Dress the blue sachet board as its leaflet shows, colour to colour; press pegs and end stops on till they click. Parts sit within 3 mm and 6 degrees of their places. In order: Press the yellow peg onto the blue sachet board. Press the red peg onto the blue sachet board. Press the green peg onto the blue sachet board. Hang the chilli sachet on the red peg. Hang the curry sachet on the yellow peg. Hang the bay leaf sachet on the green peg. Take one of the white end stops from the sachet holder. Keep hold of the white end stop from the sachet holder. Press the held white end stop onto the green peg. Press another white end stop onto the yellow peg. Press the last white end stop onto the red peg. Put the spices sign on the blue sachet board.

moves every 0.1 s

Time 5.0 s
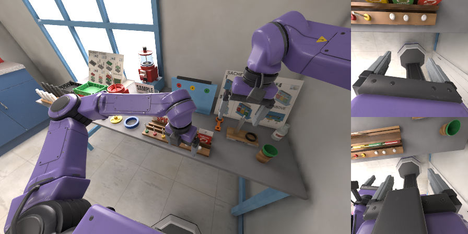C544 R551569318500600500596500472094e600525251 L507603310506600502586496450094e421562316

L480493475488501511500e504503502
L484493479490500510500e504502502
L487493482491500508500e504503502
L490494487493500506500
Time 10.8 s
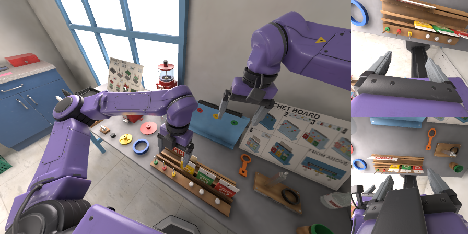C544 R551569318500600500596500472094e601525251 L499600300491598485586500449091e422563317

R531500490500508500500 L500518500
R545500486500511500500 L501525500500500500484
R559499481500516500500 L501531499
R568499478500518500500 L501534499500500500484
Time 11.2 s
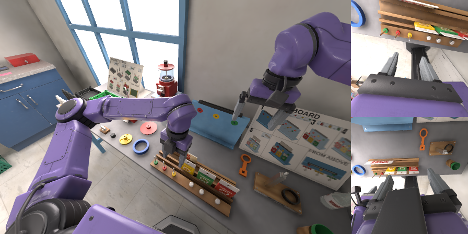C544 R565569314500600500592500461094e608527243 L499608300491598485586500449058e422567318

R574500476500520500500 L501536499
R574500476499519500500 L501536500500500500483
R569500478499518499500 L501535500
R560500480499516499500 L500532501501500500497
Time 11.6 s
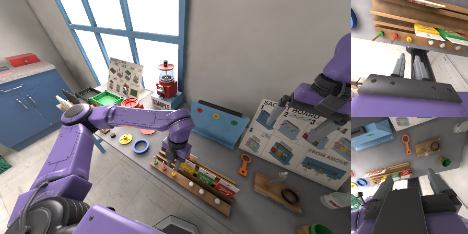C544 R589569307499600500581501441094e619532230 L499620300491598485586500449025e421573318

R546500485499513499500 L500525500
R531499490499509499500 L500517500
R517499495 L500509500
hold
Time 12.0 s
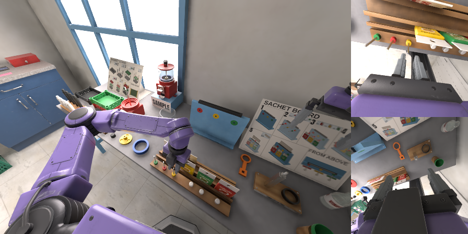C544 R602569303499600500573500431094e622534224 L500627300491599485586500449022e421576318

hold
hold
hold
L498503500
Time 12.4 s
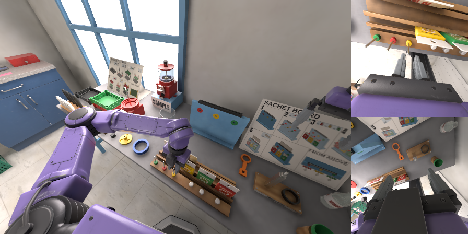C544 R603569303500600500573500431094e622534224 L499627300491599485586500449022e421576318

L496508501
L495520501
L496530501
L497537500
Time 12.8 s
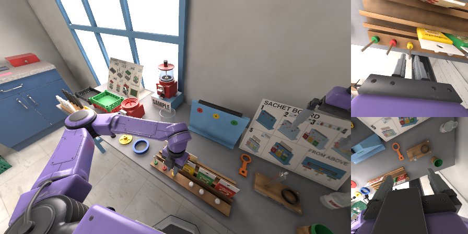C544 R603569303500600500573500431094e622534224 L498635301491599485586500449022e420578318

L499537500
L500529500
L500519500
L500509500
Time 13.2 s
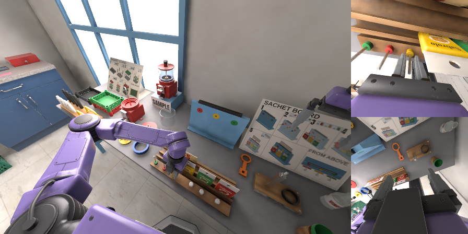C544 R603569303500600500573500431094e622534224 L498644301491598485586500449022e420583317

hold
hold
hold
L500500500500500500478
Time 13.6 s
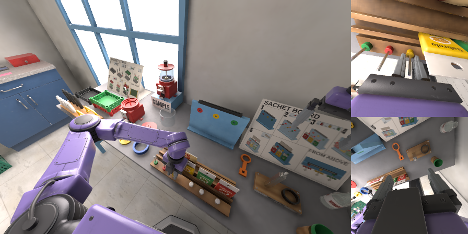C544 R603569303500600500573500431094e622534224 L498645301491599485586500449021e420584317

hold
hold
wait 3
L500495500e499501500
L500489500e499499500
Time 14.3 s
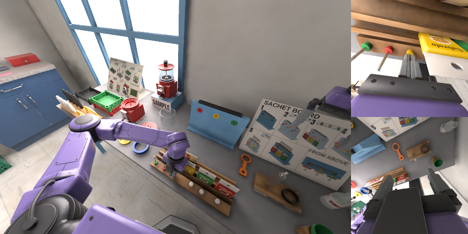C544 R603569303500600500573500431094e622534224 L498644301491599485586500449005e420584317

L501475500502500499500
L502460501504500497500
L504444502510500494500
R500500499 L507434504514500491500
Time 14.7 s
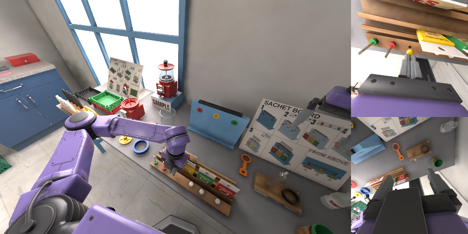C544 R603569303500600499573500431094e622534224 L499633301494599490586500449005e418579317

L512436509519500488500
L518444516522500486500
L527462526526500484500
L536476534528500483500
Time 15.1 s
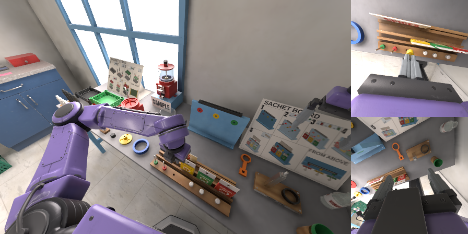C544 R603569303500600500573500431094e622534224 L504613306509598515586500449005e418568317

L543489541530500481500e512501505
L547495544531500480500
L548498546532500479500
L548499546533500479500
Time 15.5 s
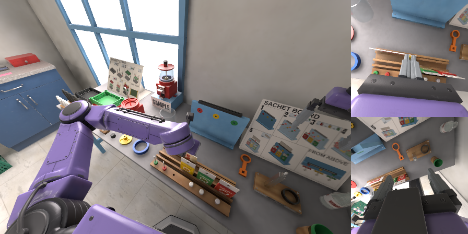C544 R603569303500600500573500431094e622534224 L519610321528583548586500449005e423569318

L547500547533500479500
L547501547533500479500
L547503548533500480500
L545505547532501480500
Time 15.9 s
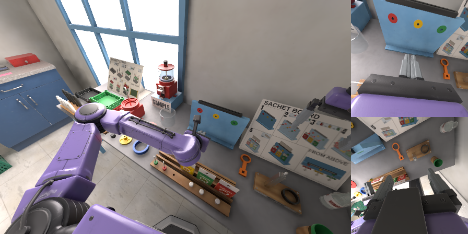C544 R603569303500600500573500431094e622534224 L534610337543551575587500450005e431574321

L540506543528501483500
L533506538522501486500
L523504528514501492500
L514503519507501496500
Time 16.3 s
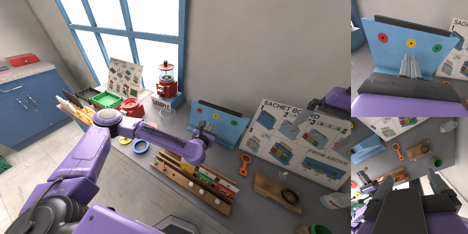C544 R603569303500600500573500431094e622534224 L546612351549520585586500450005e439581322

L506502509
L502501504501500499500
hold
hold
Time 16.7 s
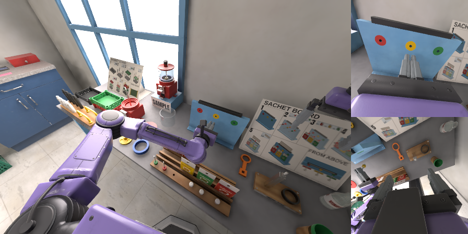C544 R603569303500600500573500431094e622534224 L548612354550517585586500449005e440582322

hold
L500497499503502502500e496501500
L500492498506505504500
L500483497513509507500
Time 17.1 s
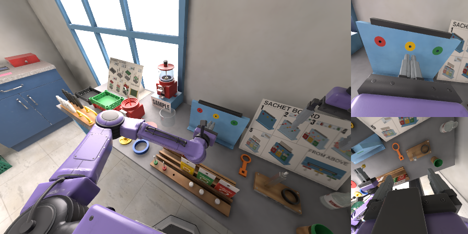C544 R603569303500600499573500431094e622534224 L548611353552516584585503447005e439582322

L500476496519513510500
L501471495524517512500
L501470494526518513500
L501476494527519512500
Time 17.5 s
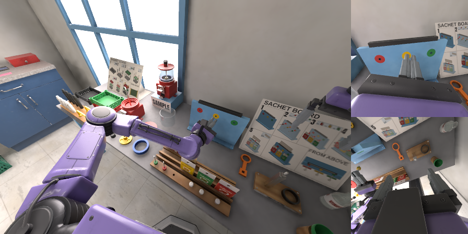C544 R603569303500600500573500431094e622534224 L548602352564504577573528437005e433577321

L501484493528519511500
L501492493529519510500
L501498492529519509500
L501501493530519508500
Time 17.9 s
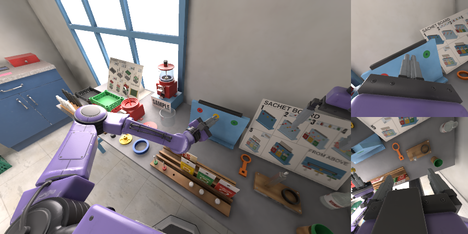C544 R603569303500600500573500431094e622534224 L549598350580491560553558438005e426575320

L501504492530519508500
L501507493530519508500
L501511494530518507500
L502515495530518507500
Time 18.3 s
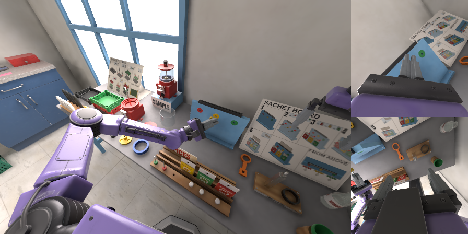C544 R603569303500600500573500431094e622534224 L549600347592482536534582453005e422577318

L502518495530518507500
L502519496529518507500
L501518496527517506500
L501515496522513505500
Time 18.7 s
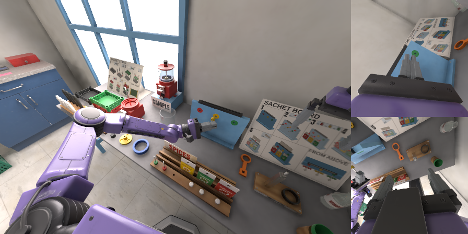C544 R603569303500600500573500431094e622534224 L550606346598482510519596479005e425577319

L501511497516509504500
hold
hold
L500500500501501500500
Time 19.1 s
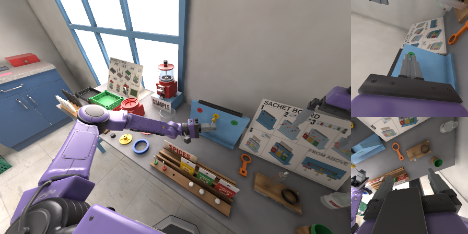C544 R603569303500600500573500431094e622534224 L550609345599485500514599491005e427575320

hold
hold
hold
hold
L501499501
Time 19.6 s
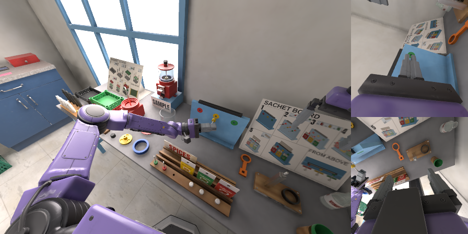C544 R603569303500600500573500431094e622534224 L550609345599485499515599491005e428575320

L502498503
L503498505
L504499506
L504500506
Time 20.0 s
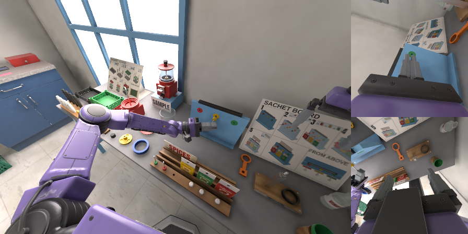C544 R603569303500600500573500431094e622534224 L551608347599485499515599491005e429574320

L504500506
L503500506
L503500506
L503500505
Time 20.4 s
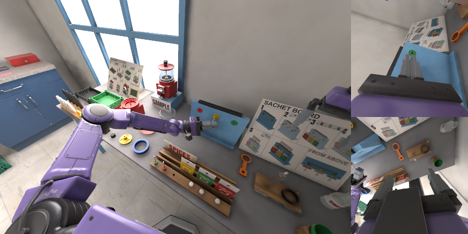C544 R603569303500600500573500431094e622534224 L552608349599485499515599491005e431574321

L503499504
hold
L502500503
Le499504500
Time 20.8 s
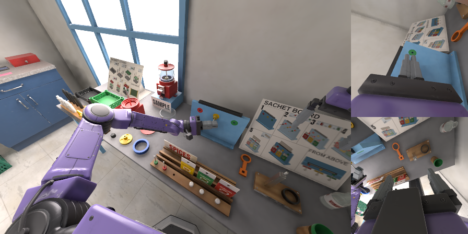C544 R603569303500600500573500431094e622534224 L553608350599485499514599491005e432574321

hold
L500500500e500500500
L500500500
hold
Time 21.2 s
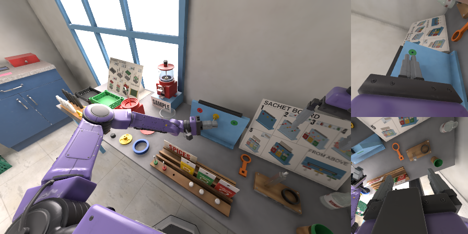C544 R603569303500600499573500431094e622534224 L552608350599485499515599491005e431574321

hold
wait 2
L502499502
L504499505
L506499508
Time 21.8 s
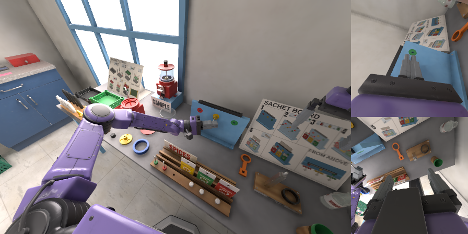C544 R603569303500600500573500431094e622534224 L553608350599485499514599491005e432574321

L506500509
L507500510
L507500511
hold
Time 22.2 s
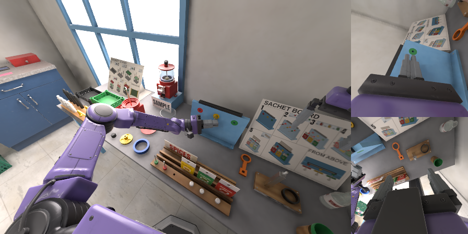C544 R603569303500600500573500431094e622534224 L554608352599485499515599491005e435574322

hold
L503499504
L501499501
L499500499
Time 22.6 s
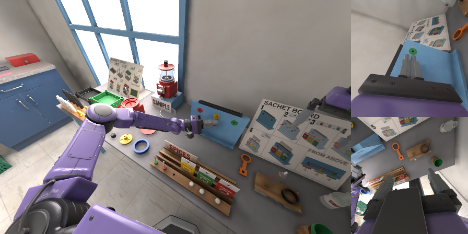C544 R603569303500600500573500431094e622534224 L554608352599485499515599491005e434574322

L498500497
hold
hold
L498499497
R499499499
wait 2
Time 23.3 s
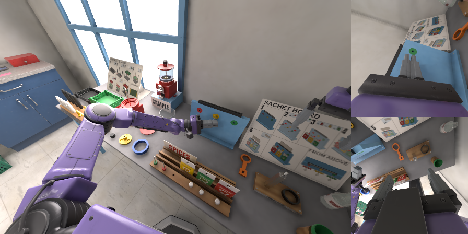C544 R603569303500600499573500431094e621534223 L553608351599485499515599491005e433574321

L499500498
L499500499500500500517
L500500499
hold
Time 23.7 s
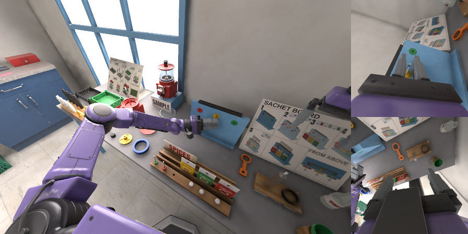C544 R603569303500600500573500431094e622534224 L553608351599485499515599491022e433574321

hold
hold
L497500497
L492499492
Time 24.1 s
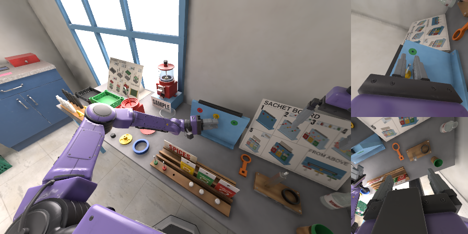C544 R603569303500600499573500431094e622534224 L553608351599485499514599491022e433574321

L485498486498498499500
L480497482494496498500e470506494
L478492484484491495500
L478487489474485492500
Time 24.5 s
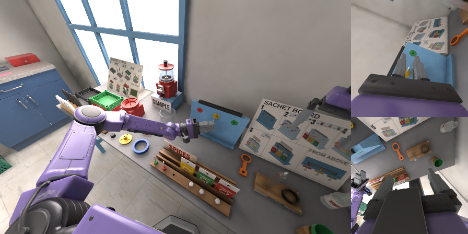C544 R603569303500600499573500431094e622534224 L547607345598482508519597482022e425575319

L480481495465480489500
L481480498461477488500
L482482500459476488500
L481486500458475489500
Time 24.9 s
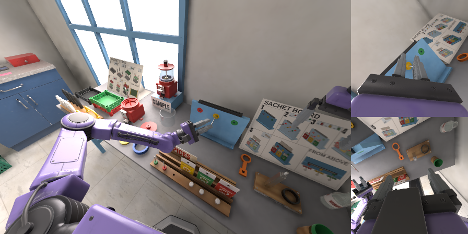C544 R603569303500600499573500431094e622534224 L540600344589480542541576450022e415580315

L481493499457475491500
L481499498457474494500
L482505496456474496500
L482508494456474497500
